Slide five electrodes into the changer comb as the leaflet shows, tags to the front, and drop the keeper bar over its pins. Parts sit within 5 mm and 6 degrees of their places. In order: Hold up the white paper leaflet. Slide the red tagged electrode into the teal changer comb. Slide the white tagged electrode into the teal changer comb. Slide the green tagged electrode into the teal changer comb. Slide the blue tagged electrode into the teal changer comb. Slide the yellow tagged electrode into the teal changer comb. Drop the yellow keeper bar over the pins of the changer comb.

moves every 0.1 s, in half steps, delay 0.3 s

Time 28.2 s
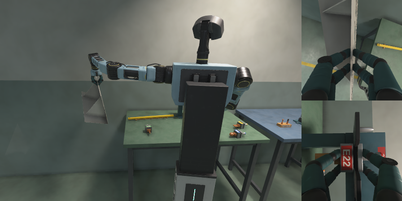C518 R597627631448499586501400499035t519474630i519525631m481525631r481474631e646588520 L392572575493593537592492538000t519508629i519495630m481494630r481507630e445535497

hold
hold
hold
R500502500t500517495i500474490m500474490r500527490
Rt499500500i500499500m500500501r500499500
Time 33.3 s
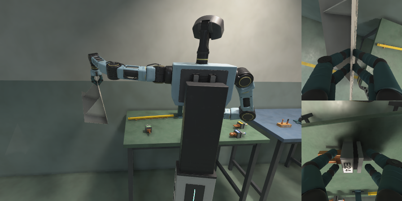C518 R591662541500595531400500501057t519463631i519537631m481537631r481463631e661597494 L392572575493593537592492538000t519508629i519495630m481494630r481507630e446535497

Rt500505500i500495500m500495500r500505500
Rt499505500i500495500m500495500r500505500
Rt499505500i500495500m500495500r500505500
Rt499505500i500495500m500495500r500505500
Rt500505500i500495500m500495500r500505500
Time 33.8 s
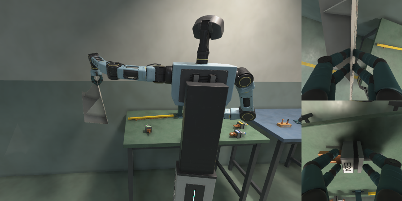C518 R591662541500595531400500501047t519468631i519531631m481532631r481469631e661597494 L392572575493593537592492538000t519508629i519495630m481494630r481507630e446535498

Rt500505500i500501500m500500499r500505500
R502500499t500501500i500499500m500499500r500501500
Rt500513496i500480494m500480494r500520494
Rt500525490i500461482m500461483r500536483
Rt500533484i500451470m500451471r500547471
R502492499t500527488i500458478m500458478r500540478
R501482498t499524491i500462482m500462482r500537482
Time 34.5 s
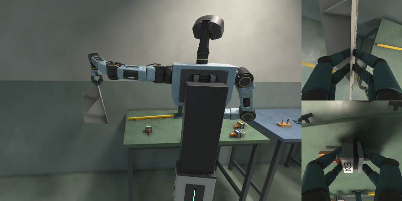C518 R591662541500595531400500501038t519473631i519528631m481528631r481474631e661597494 L392572575493593537592492538000t519508629i519495630m481494630r481507630e446535498

R501462498
R500440500502502501500t499527489i500458478m500458478r500540478
R500426508508508502500t500530486i500454473m500454473r500544474
R497416520514518508500t500531485i500453471m500453471r500545472
R495430540527538514500
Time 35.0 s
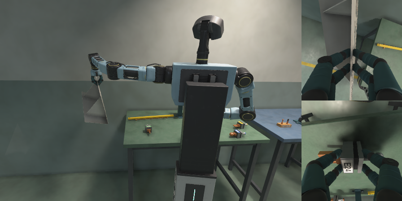C518 R591660541500595531400500501035t519475630i519526631m481527631r481475631e661597494 L392572575493593537592492538000t519508629i519495630m481494630r481507630e446535497

R496452559538554521500
R503474573545566527500
R510484577550568530500e476516483
R520484580553568533500e478514482
R528482578555566534500e478512482
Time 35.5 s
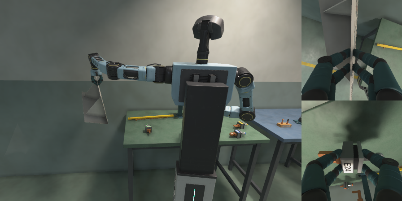C518 R590648549501590544403491521035t519475630i519526631m481526631r481475631e661597494 L392572575493593537592492538000t519508629i519495630m481494630r481507630e446535497

R536476580558562537500e481510480
R542472580560558537500e482510483
R550466584564552540500e487508486
R556462584567548543500e490506491
R562456585571542544500e493504496
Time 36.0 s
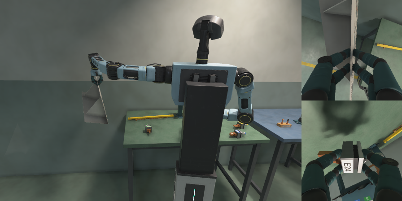C518 R595645566509570571427457552035t519475630i519526631m481526631r481475631e657600490 L392572575493593537592492538000t519508629i519495630m481494630r481507630e446535497

R566452584572536547500e495502503
R570450585572528549500e499498512
R571448588573520551500e500496523
R568450585567514549500
R562454577560508545500
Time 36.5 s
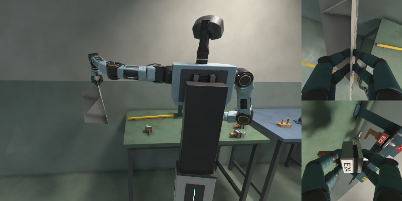C518 R606638585519536591463417541035t519475630i519526631m481526631r481475631e655601488 L392572575493593537592492538000t519508629i519495630m481494630r481507630e446535497

R544462560544502537500
R526468540532500527500
R511478522
R506484508i500455472m500454472
hold
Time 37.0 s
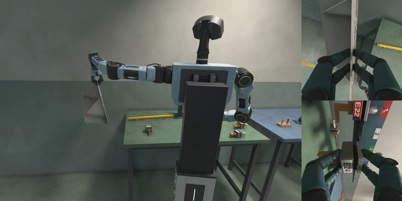C518 R618629602521505598495400506035t519474630i519525631m481525631r481474631e655600493 L392572575493593537592492538000t519508629i519495630m481494630r481507630e446535497

hold
R503494497502500501500
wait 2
R499492502504502501500
R499490510504504501500
R498488522506506502500
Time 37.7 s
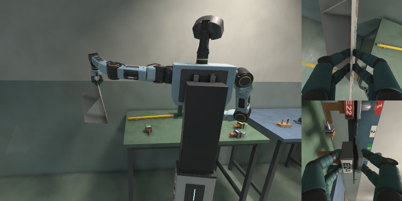C518 R619628604520501598500400501035t519474630i519525631m481525631r481474631e654600495 L392572575493593537592492538000t519508629i519495630m481494630r481507630e446535497

R497488532
R496490538
R498492537
R497492532
R499494527502500501500
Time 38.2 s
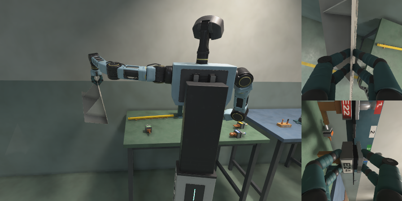C518 R618627608523499597500400499035t519474630i519525631m481525631r481474631e651600498 L392572575493593537592492538000t519508629i519495630m481494630r481507630e446535497

R499494520
R501494513
hold
hold
hold
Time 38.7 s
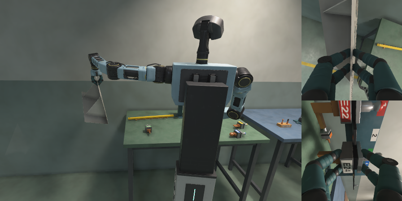C518 R617627615523499597501400499035t519474630i519525631m481525631r481474631e647599503 L392572575493593537592492538000t518508629i519495630m481494630r481507630e445535497

hold
hold
R502494501
R502494509
R499494525
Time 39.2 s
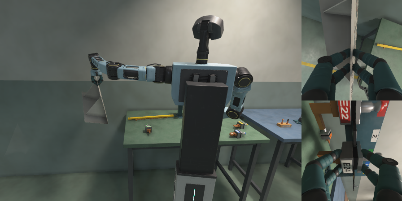C518 R617627616523499597501400499035t519474630i519525631m481525631r481474631e646599504 L392572575493593537592492538000t519508629i519495630m481494630r481507630e445535497

R500492539
R498492553t499532486i501455472r501547471
R498492560
R497494555
R500494546
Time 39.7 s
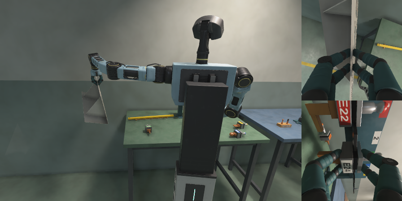C518 R617627620523499597501400499035t519474630i519525630m481525631r481474631e644598507 L392572575493593537592492538000t519508629i519495630m481494630r481507630e445535497

R499496533
R502496523
R503496513
R502496507
R503496503
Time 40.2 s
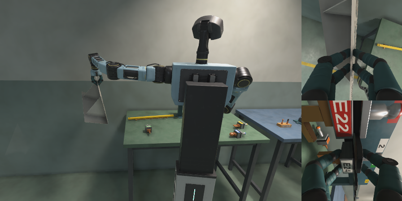C518 R615627631523499597501400498035t519474630i519525630m481525631r481474631e637594516 L392572575493593537592492538000t519508629i519495630m481494630r481507630e445535497

hold
hold
hold
R504502501t500524491i501463482m501463482r501538481
R504502499t500509498i500486496m500486496r500514496
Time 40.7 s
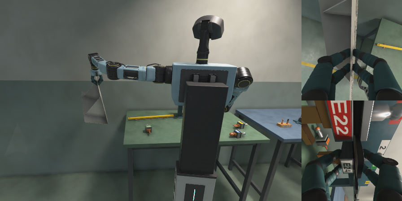C518 R615627632523499597501400499035t519474630i519525630m481525631r481475631e634592518 L392572575493593537592492538000t518508629i519495630m481494630r481507630e446535497

R505500497t500499500i500501500m500501500r500499500
R504500495t500497500i500503500m500503500r500497500
R504500493t500495500i500505500m500505500r500495500
R505502491t500490501i500511500m500510500r500490500
R506502487t500489501r500489500
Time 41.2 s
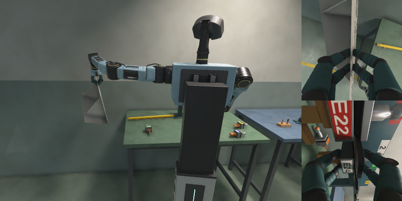C518 R615627632523498597501400498038t519472630i519527631m481527631r481473631e634592518 L392572575493593537592492538000t518508629i519495630m481494630r481507630e446535497

R505500481t500489500i500507500r500492500
R507498460t499493500m500503500r500497500
R507500436m500501500
R508502409499500502500t500502500r500501500
R502502393497498503500t500505500
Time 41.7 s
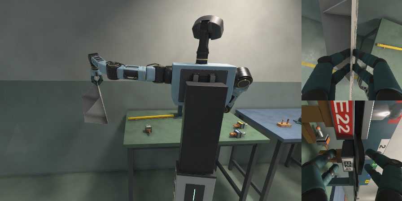C518 R616627631523498597501400498061t519460631i519537631m481537631r481462631e635593517 L392572575493593537592492538000t518508629i519495630m481494630r481507630e446535497

R481498389487494511500e558526416
R454494394476488518500 Lt500483490i499523487m499525485r499468476
R430486406470484525500
R419482418466484526500
R416480429465484528500
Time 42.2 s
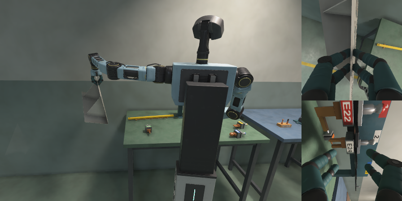C518 R615628613522504598504400503059t518462631i519537631m481537631r481463631e646599503 L392572575493593537592492538000t518508629i519495630m481494630r481507630e446535497

R418482436464486527500 Li499524485m499524485r499468476
R421484441464486527500e491506489
R426488445462486527500
R433494449461488529500
R438500452459490528500
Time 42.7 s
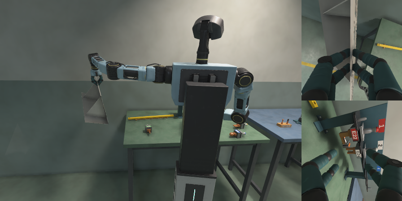C518 R599625598509530595520406528058t518463631i519537631m481537631r481463631e650602492 L392572575493593537592492538000t518507629i519494631m481494630r481507630e446535497

R447504459462490525500
R456506463465492522500
R470506473473494515500
R482504481480496511500
R491502487
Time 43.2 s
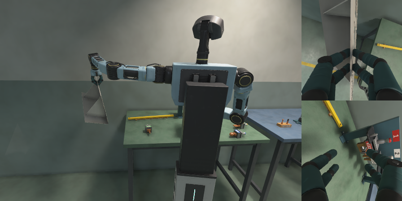C518 R586625588495554584533422553058t518463631i519537631m481537631r481463631e647603492 L392572575493593537592492538000t518507629i519494631m481494630r481507630e446535497

hold
hold
hold
hold
B500500503
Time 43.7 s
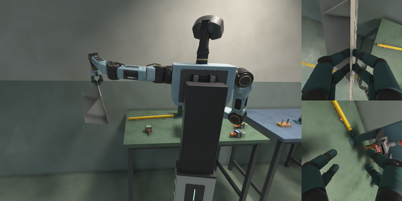C518 R582626585490563577536430562058t518463631i519537631m481537631r481463631e646603492 L392572575493593537592492538000t518507629i519494631m481494630r481507630e446535497

Lt501484492i499525485m499525485 B500501512
B501503525
B501504539
B502505551
B502506562
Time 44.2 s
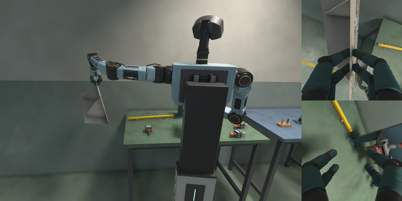C518 R580627585488563577535430562058t518463631i519537631m481537631r481463631e645603493 L390572571492593537591492540000t519507629i519494631m481494630r481507630e445535496

B502508570
B502508575
Li499526484 B502508578
B502508579
B502508578
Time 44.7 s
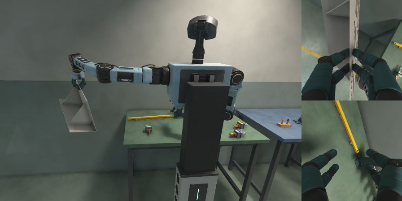C518 R551627586472563573521430568058t518463631i519537631m481537631r481463631e635603508 L368572532485593534581492558000t519507629i519494631m481494630r481507630e439535472

B502507573
B502507565
R504500501499500502500 B502506556
R504500501 B501505545
B501503532
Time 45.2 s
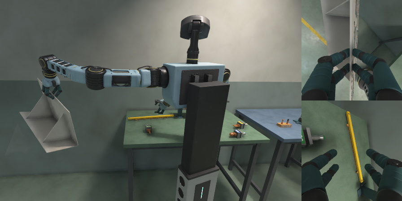C518 R515626577454563563502430571058t518463631i519537631m481537631r481463631e617603525 L353572476476593529562492578000t519507629i519494631m481494630r481507630e438535437

B500502518
hold
hold
R504498499
hold
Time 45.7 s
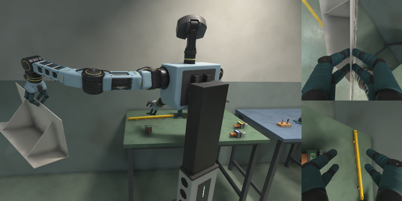C518 R500627570446563556493430571058t518463631i519537631m481537631r481463631e606603532 L352572449473593526552492585000t519507629i519494631m481494630r481507630e441535419

hold
hold
hold
hold
hold
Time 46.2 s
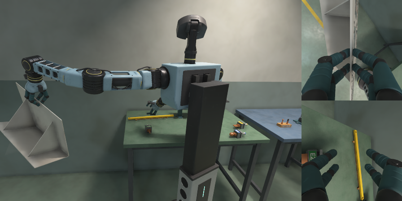C518 R500627570446563556493430571058t518463631i519537631m481537631r481463631e606603532 L352572450473593526552492585000t519507629i519494631m481494630r481507630e441535419

R502502492492500500500 Lt499485492i500526483r500469477
R500508484484498498500
R502518471466496495500
R506532464448494492500
R516552465430492489500
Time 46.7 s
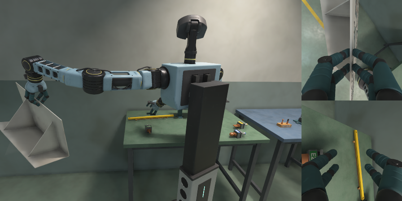C518 R500627569446564555493432573058t518463631i519537631m481537631r481463631e606603532 L352572450473593526552492585000t519507629i519494631m481494630r481507630e441535419

R525572469419492484500
R535584485418494482500
R540584498424494481500
R536570506442496484500
R528552505461498489500
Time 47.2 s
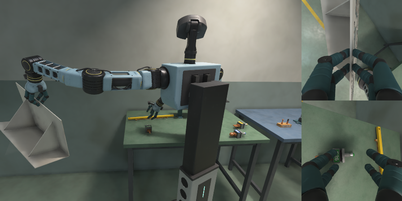C518 R502637563450583523486466593058t518463631i519537631m481537631r481463631e604603532 L352572450473593526552492585000t518507629i519494631m481494630r481507630e441535419

R516528502479500494500
R510512501490500497500
hold
hold
hold
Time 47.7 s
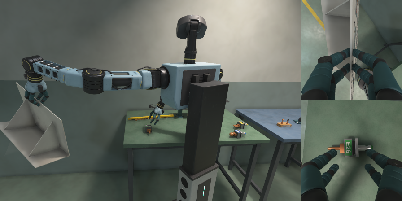C518 R507649563458590493483499599058t518463631i519537631m481537631r481463631e601602536 L352572450473593526552492585000t518507629i519494631m481494630r481507630e441535419

hold
R500506500
R496514499500498500500
R490526497 Li500527482
R484536498
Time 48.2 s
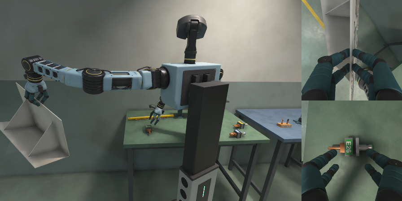C518 R507649563458591493483500598058t518463631i519537631m481537631r481463631e601602536 L352572450473593526552492585000t518507629i519494631m481494630r481507630e441535419

R482544497
R482546497
R485542496
R487536494
R491526495
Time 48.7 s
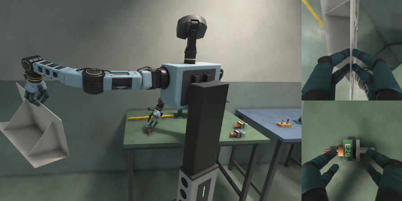C518 R504656562459591492482500598058t518463631i519537631m481537631r481463631e598602536 L352572450473593526552492585000t518507629i519494631m481494630r481507630e441535419

R495518496
R498510499
hold
hold
hold
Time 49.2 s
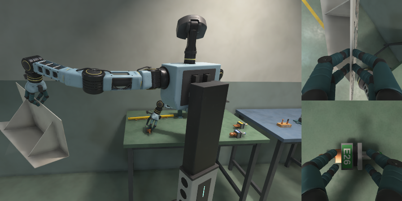C518 R502662562459591492482500598058t518463631i519537631m481537631r481463631e594602535 L352572450473593526552492585000t518507629i519494631m481494630r481507630e441535418

Rt500505500i500495500m500495500r500505500
hold
Rt500505500i500495500m500495500r500505500
Rt500505500i500495500m500495500r500505500
Rt500505500i500495500m500495500r500505500
Rt500505500i500495500m500495500r500505500
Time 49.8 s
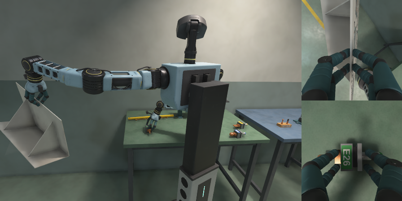C518 R501663562458591492482500598051t518467631i519534631m481534631r481466631e594602535 L352572450473593526552492585000t518507629i519494631m481494630r481507630e441535418

Rt500505500i500495500m500495500r500505500
Rt500499500i500495500m500495500r500505500
Rt500499500m500499500r500500501
Rt500507499i500490498m500490498r500510498
Rt500521494i500472490m500471489r500530489
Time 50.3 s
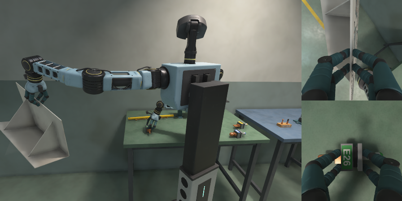C518 R501663562458591492482500598040t518472631i519528631m481528631r481472631e594602535 L352572450473593526552492585000t518507629i519494631m481494630r481507630e441535419

Rt500532486i500457476m500456476r500545475
R502496499t500533484i500454472m500454472r500547471
R504490499t500532485r500546472 Lt501485492i499527481r499470478
R504478499m500454472
R504458499r500545473
R502434501501500502500e508494515
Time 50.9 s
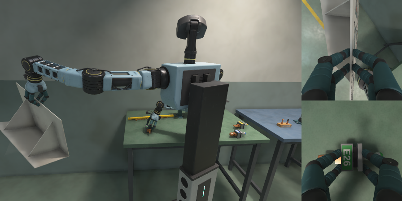C518 R501663562459591492482500598035t518474630i519525631m481526631r481474631e594602535 L352572450473593526552492585000t518507629i519494631m481494630r481507630e441535418

R502414501507500506500
R503396503514500510500
R503396505525504515500
R502408507534506520500
R504428507540512521500
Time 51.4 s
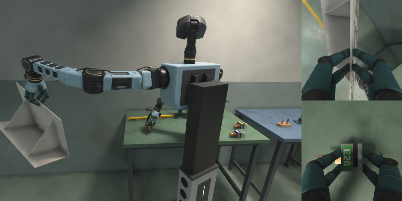C518 R501654562458590494482498598035t518475630i519525631m481526631r481474631e596601536 L352572450473593526552492585000t519507629i519494630m481494630r481507630e441535418

R506446508542516522500
R509460506540518519500
R511470507537516516500
R509478505530514512500
R508486502520510510500
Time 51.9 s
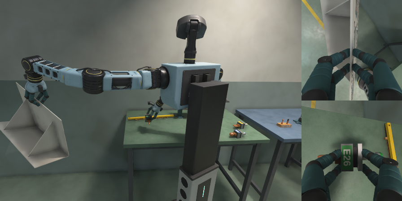C518 R501639564448583518490473596035t518475630i519525631m481526631r481474631e603602534 L352572450473593526552492585000t519507629i519494630m481494630r481507630e441535418

R506490500
R504492499505502504500
hold
hold
hold
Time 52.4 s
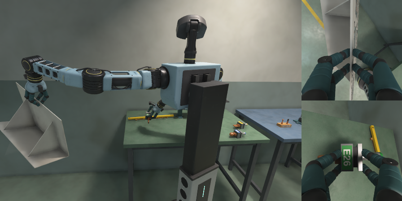C518 R502636566445575535500458591035t518474630i519525631m481525631r481474631e607604528 L352572450473593526552492585000t519507629i519494630m481494630r481507630e441535418

hold
B498496498
B495488496
B491479493
R515492500 B487471490
B483463486
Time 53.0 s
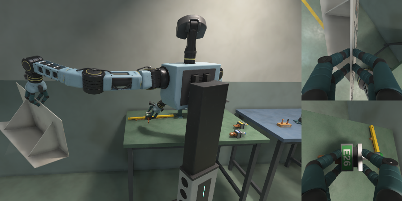C518 R502636566445575536500457590035t518474630i519525631m481525631r481474631e607604528 L352573451473593526553492585000t519507629i519494630m481494630r481507630e441535419

B480456483
B477449481
B475444480
B473440478
B471437476
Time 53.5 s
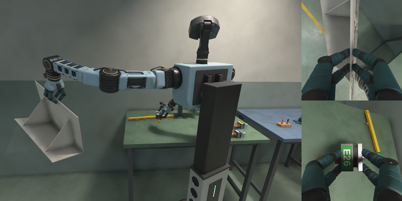C518 R528636571446575538504457590035t518474630i519525631m481525631r481474631e628604528 L372572462474593527556492582000t519507629i519494630m481494630r481507630e457535424

B469434475
B469433475
B469434476
B470435476
B471437477
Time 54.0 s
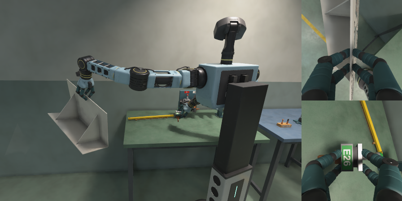C518 R572636576450575543512457590035t518474630i519525631m481525631r481474631e667604525 L408572481476593529563492577000t519507629i519494630m481494630r481507630e488535436

Lt500486492i500528480 B473441478
B475446480
B478451482
B481458485
B485465487
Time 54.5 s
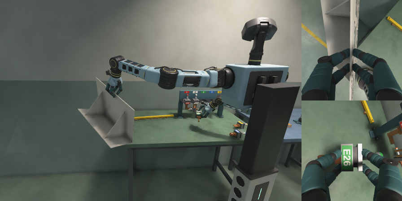C518 R617636578453575547519457588035t518474630i519525631m481525631r481474631e707604519 L445572496479593531569492572000t519507629i519494630m481494630r481507630e522535446

B488473490
B492482493
B496491497
hold
hold
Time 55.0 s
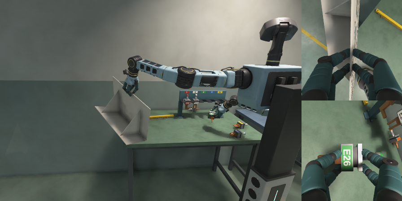C518 R643636577456575549523457587035t518474630i519525631m481525631r481474631e732604513 L468572504480593532573492568000t519507629i519495630m481494630r481507630e544535451

hold
hold
hold
hold
hold
